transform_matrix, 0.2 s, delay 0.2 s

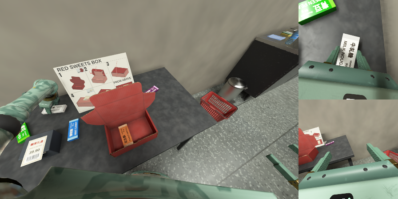R 257 -478 981, 92 38 -7, 38 -93 -2, 110. L 440 685 839, -12 48 -87, 97 24 -1, 51. Base. Head 5 51. Camera 134 7 1390, 62 6 -78, 9 -100 0
right matrix: 0.072 0.378 0.923 0.257 0.009 -0.925 0.379 -0.478 0.997 -0.019 -0.070 0.981; gripper: 0.110
left matrix: -0.202 0.972 -0.122 0.440 0.847 0.236 0.476 0.685 0.491 -0.007 -0.871 0.839; gripper: 0.051
base: 0.000 0.000 0.000
head: 0.093 0.893

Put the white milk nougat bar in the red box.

left matrix: -0.082 0.988 -0.128 0.417 0.898 0.128 0.420 0.644 0.432 -0.081 -0.898 0.900; gripper: 0.042
